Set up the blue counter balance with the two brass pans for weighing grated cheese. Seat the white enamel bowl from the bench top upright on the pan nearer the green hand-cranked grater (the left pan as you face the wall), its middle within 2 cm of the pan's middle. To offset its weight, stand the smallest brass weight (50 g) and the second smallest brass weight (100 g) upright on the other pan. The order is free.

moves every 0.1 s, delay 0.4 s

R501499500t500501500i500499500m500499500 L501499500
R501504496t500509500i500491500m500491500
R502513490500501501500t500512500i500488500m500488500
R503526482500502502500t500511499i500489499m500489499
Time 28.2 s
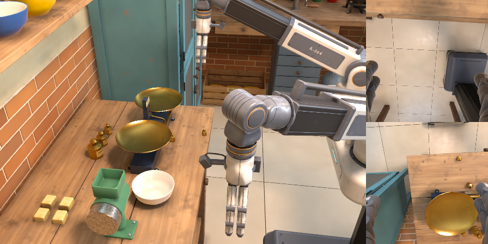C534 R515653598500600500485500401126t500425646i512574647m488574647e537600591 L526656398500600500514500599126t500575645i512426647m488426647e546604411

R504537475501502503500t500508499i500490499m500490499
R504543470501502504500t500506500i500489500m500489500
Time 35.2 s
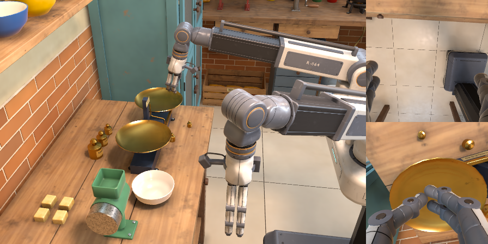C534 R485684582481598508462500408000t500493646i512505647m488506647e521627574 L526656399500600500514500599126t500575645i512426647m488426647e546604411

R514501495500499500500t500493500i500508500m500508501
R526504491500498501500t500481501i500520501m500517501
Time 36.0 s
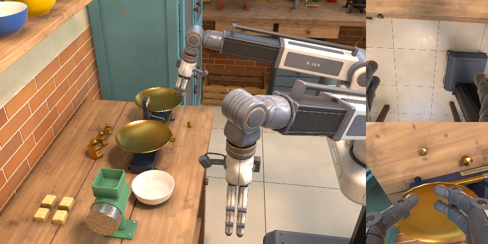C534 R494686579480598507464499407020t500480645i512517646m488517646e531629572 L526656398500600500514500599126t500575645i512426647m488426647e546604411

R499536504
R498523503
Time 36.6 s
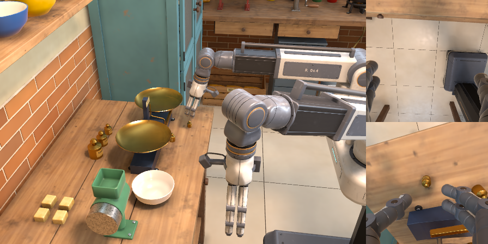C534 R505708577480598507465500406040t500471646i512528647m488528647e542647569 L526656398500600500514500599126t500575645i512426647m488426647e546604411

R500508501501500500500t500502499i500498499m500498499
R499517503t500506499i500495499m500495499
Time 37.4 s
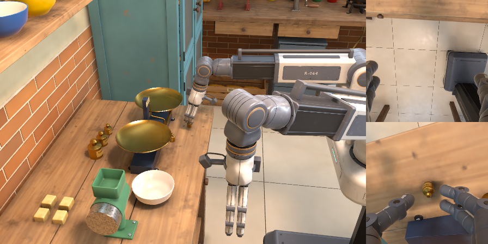C534 R504716578480598508465500406033t500475645i512525646m488525646e541654570 L526656398500600500514500599126t500575645i512426647m488426647e546604411

R501499500
hold
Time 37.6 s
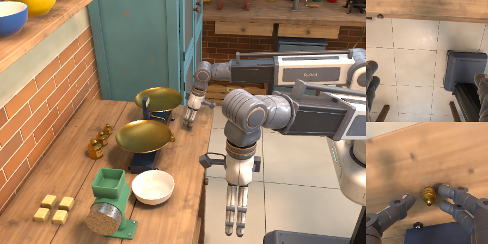C534 R503721578480598508465500406031t500476645i512524646m488524646e540658570 L526656398500600500514500599126t500575645i512426647m488426647e546604411

hold
hold
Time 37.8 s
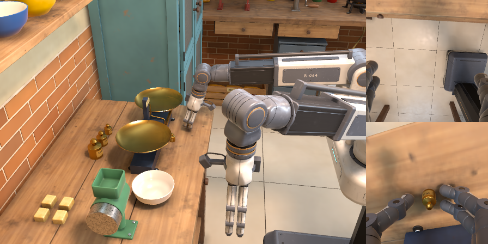C534 R503723578480598508465500406034t500474645i512525646m488525646e540660570 L526656398500600500514500599126t500575645i512426647m488426647e546604411

Rt500505500i500497501m500497501
Ri500496501m500496501
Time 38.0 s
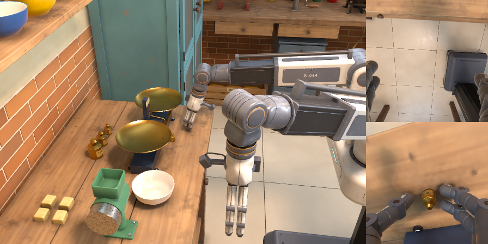C534 R503723578480598508465500406034t500474646i512525646m488526646e540660570 L526656398500600500514500599126t500575645i512426647m488426647e546604411

Rt500505500m500496500
Rt500505500i500494500m500494500
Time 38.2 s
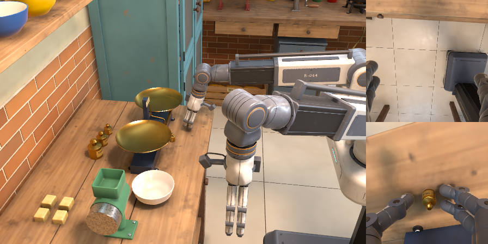C534 R503723578480598508465500406034t500474646i512525646m488526646e540660570 L526656398500600500514500599126t500575645i512426647m488426647e546604411

Rt500505500i500494500m500494500
Rt500505500i500494500m500495500
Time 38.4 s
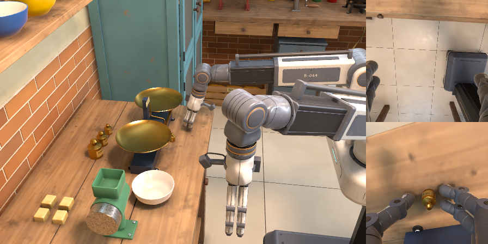C534 R503723578480598508465500406031t500476646i512524647m488525647e540660570 L526656398500600500514500599126t500575645i512426647m488426647e546604411

Rt500505500i500494500m500494500
Rt500505500i500494500m500494500
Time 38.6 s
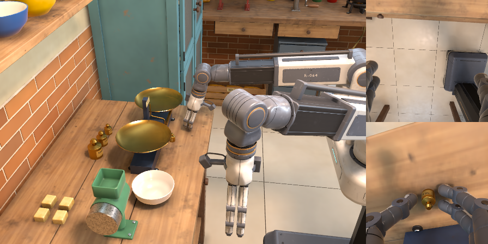C534 R503723578480598508465500406026t500479646i512523647m488522647e540660570 L526656398500600500514500599126t500575645i512426647m488426647e546604411

Rt500501500i500494500m500499500
Ri500494499
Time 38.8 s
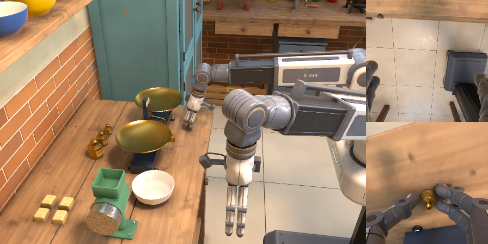C534 R503723578480598508465500406021t500482646i512520647m488519647e540660570 L526656398500600500514500599126t500575645i512426647m488426647e546604411

Ri500494500
Rt500502499i500499500m500497499
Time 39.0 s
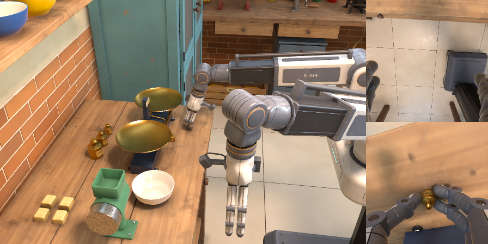C534 R503723578480598508465500406014t500485646i512516647m488516647e540660570 L526656398500600500514500599126t500575645i512426647m488426647e546604411

Rt500507498i500497499m500494498
Rt500511496i500495497m500491497
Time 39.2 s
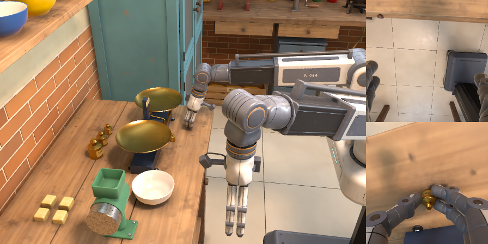C534 R503723578480598508465500406013t500485646i512514647m488516648e540660570 L526656398500600500514500599126t500575645i512426647m488426647e546604411

R501498501t500512495i500492497m500490497
R503490500
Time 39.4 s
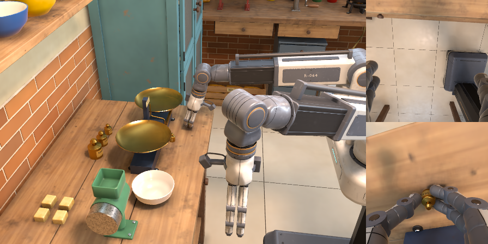C534 R503723578480598508465500406012t500484646i512512647m488516647e540660570 L526656398500600500514500599126t500575645i512426647m488426647e546604411

R505478499m500490496
R508463498500500501500i500493497
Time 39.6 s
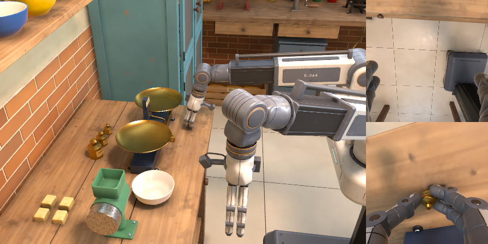C534 R503723578480598508465500406011t500486646i512512647m488515647e540660570 L526656398500600500514500599126t500575645i512426647m488426647e546604411

R510451498
R508445499
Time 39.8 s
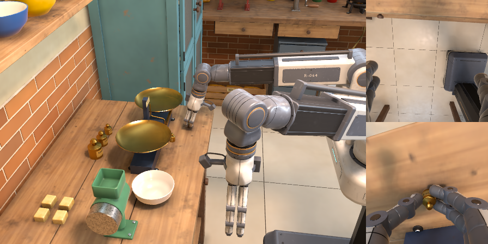C534 R503723578480598508465500406009t500487645i512511646m488515647e540660570 L526656398500600500514500599126t500575645i512426647m488426647e546604411

R503443501499501500500
R492448505
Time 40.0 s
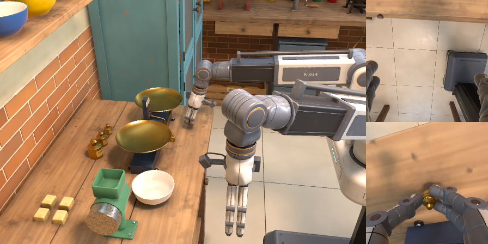C534 R504718578480598508465500406009t500487645i512511646m488515647e541657570 L526656399500600500514500599126t500575645i512426647m488426647e546604411

R480455509500502500500
R465468513500502500500
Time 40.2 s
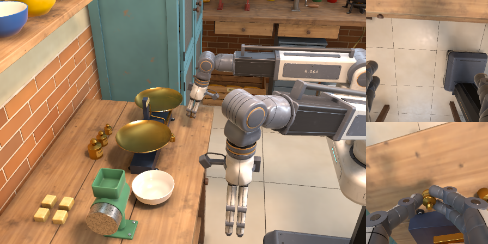C534 R506708578479597508465500406009t500487645i512510646m488515647e543650570 L526656398500600500514500599126t500575645i512426647m488426647e546604411

R454480516500503500500
R449489517500503500500
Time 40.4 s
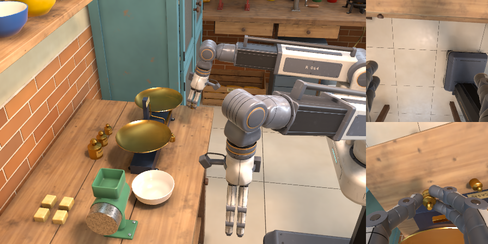C534 R506697578479597507465499406009t500487645i512510646m488515647e544640570 L526656398500600500514500599126t500575645i512426647m488426647e546604411

R450494516501503500500
R460501513
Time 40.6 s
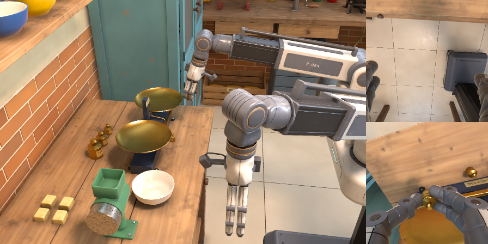C534 R501688580479597508464500407009t500487645i512510646m488515647e540633571 L526656398500600500514500599126t500575645i512426647m488426647e546604411

R473506510500502501500
R488505505
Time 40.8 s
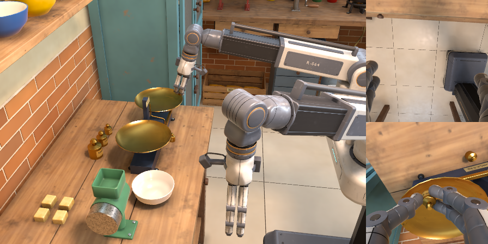C534 R494686582479598508462499407009t500487645i512510646m488515647e530629574 L526656398500600500514500599126t500575645i512426647m488426647e546604411

R497501502
hold
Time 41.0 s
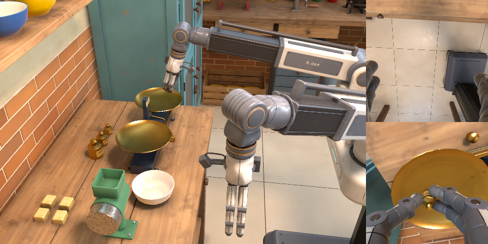C534 R481685586480598509460500408009t500487645i512510646m488515647e520628576 L526656399500600500514500599126t500575645i512426647m488426647e546604411

hold
R503507499
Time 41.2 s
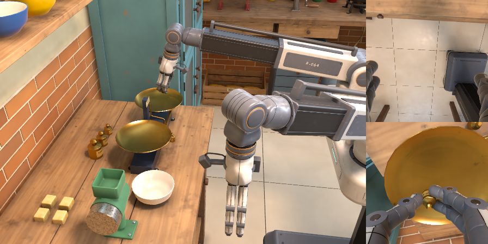C534 R476687587480598509459500409009t500487645i512510646m488515647e513629578 L526656399500600500514500599126t500575645i512426647m488426647e546604411

R504515499
R504519499
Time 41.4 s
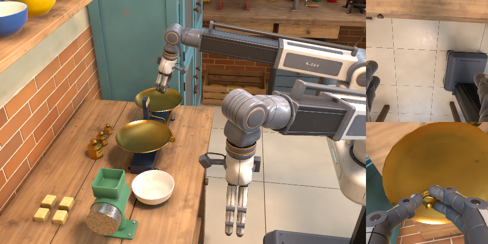C534 R475687588480598509459500409009t500487645i512510646m488515647e512629578 L526656399500600500514500599126t500575645i512426647m488426647e546604411

R502516500
R501514500
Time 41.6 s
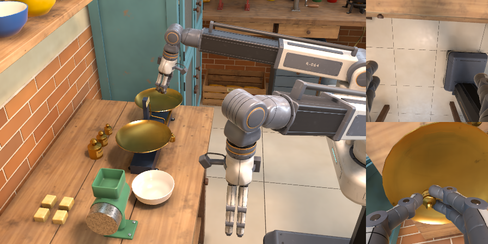C534 R475687588480598509459500409009t500487645i512510646m488515647e512629578 L526656398500600500514500599126t500575645i512426647m488426647e546604411

R501512500
R502507500
